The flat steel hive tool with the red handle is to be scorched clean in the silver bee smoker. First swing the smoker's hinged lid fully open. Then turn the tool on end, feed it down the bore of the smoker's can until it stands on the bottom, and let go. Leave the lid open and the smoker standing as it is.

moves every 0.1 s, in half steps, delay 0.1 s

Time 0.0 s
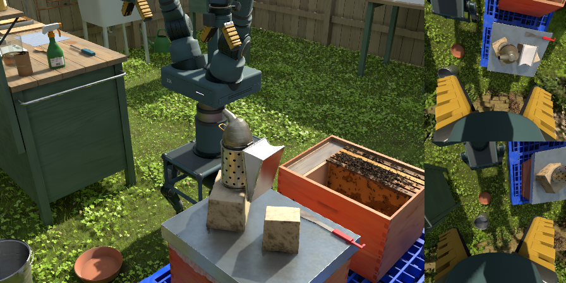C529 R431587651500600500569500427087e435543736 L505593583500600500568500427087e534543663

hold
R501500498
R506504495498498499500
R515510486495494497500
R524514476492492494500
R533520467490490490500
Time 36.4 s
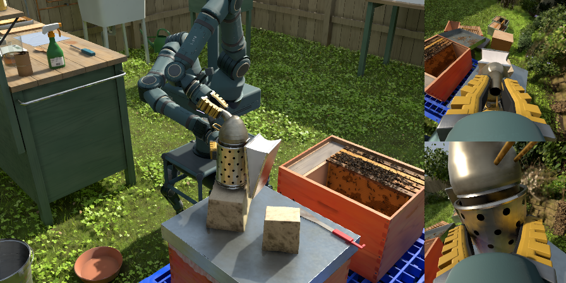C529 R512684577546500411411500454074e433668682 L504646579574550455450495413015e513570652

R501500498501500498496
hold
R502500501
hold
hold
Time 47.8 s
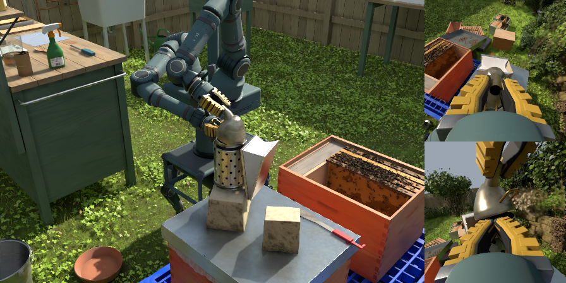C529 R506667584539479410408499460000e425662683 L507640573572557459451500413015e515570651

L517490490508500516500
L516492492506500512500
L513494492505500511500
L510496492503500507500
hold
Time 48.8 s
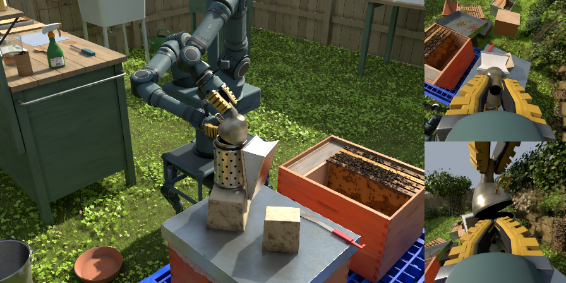C529 R506667584539479410408499460000e425662683 L512637570561571465451500413015e521569653

L522492486511500520500
L529492483514498522500
L531492480516500526500
L534494480517500529500
L535496478517500529500
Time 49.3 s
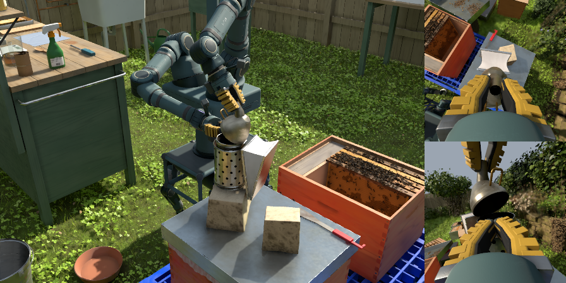C529 R506667584539479410408499460000e425662683 L519635566543587476451500413015e527569653

L534500480515500528500
L534502480515500528500
L535506478517500529500
L535508478517500529500
L533510477517500529500
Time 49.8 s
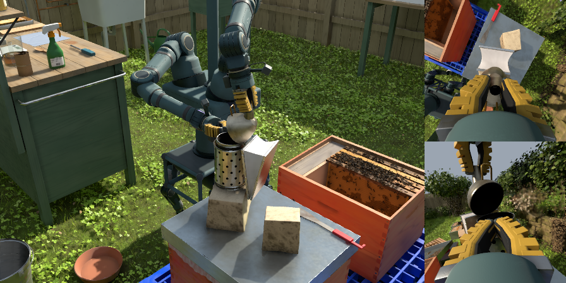C529 R506667584540479411408499460000e425662683 L529635561516598491451500413016e531573648

L532514479517500529500
L532516479517498529500
L531518480517498529500
L528520481515500528500
L527522482515500528500
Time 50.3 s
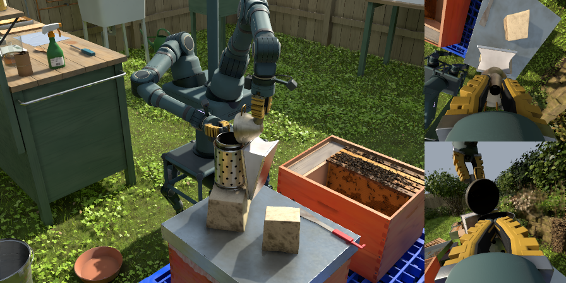C529 R506667584540479411408499460000e425662683 L537638556491599505451500413016e536584636

L524524483515500528500
L523526484514500525500
L518524488512500521500
L514522488512500518500
L512522489511500515500
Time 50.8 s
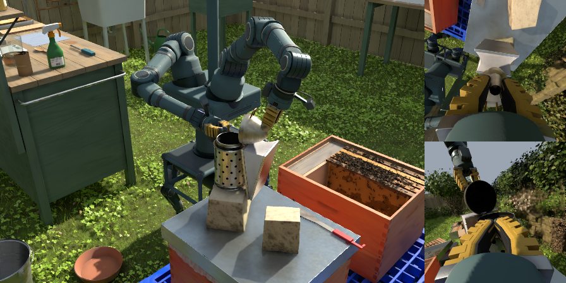C529 R506667584540479411408499460000e425662683 L543644553466592519450499413016e542600626

L509520491508498513500
L506516495508498510500
L503514495507500507500
hold
hold
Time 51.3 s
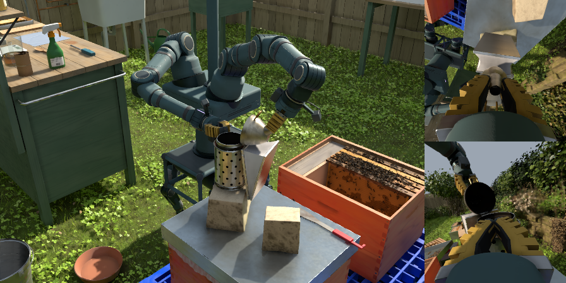C529 R506667584540479411409499460000e426663683 L545646552457587524451499413016e545610621

hold
L501508498
L501504498501500498524
L500502497
hold
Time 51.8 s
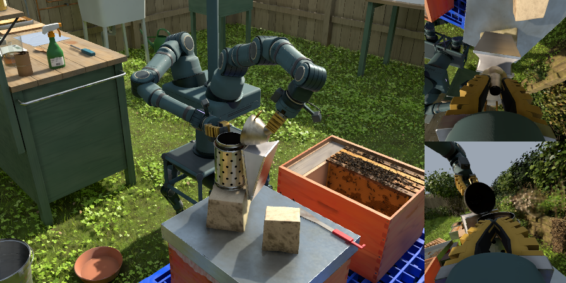C529 R506667584540479411408499460000e425663683 L545645552457587524450500413016e545610621

hold
L498502499
hold
L501498498500500497500
L511480491495500489500
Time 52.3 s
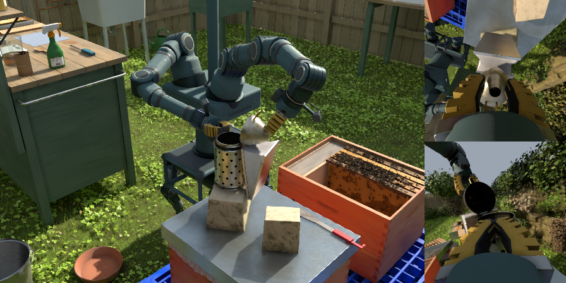C529 R506667584539479410408499460000e425662683 L546645552459588524450500413036e545609621

L526462484488498482500
L546474476481494479500
L566500473477490481500
L575532470475492480500
L572556470476496478500
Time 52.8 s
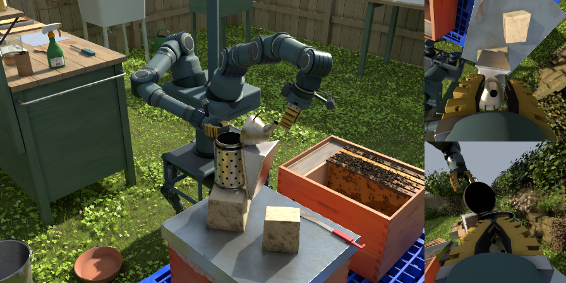C529 R506667584539479410408499460000e425662683 L561644545475597504455492411036e547608623

L566574473477498477500
L558584477480502476500
L548588480484504477500
L545592481484506477500
L543596484487508476500
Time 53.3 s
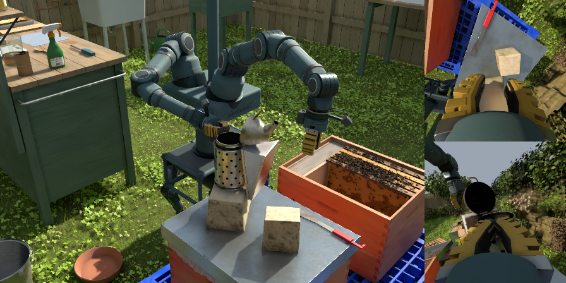C529 R506667584539479410408499460000e425662683 L576667540496599488450488414036e549606624

L539598486489508478500
L536596486489510478500
L538596488489512478500
L538598488491512479500
L538600488491512479500
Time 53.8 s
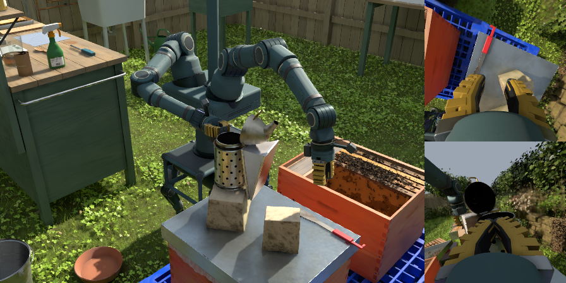C529 R506667584539479410408499460000e425662683 L587693536515596478439491421036e550615621

L538600488491514479500
L540596489491516479500
L541590490491516479500
L539582490492514480500
L530566492494512484500
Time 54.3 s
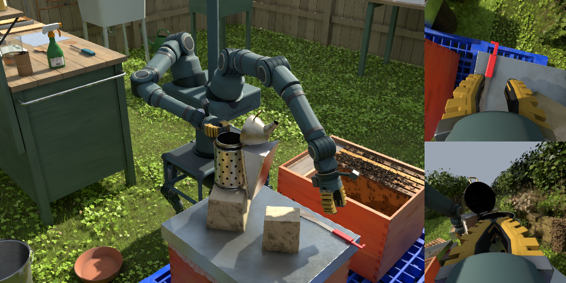C529 R506667584539479410408499460000e425662683 L597716534528590468428498431036e552631617

L522552493495510487500
L512530496
hold
hold
L500502497
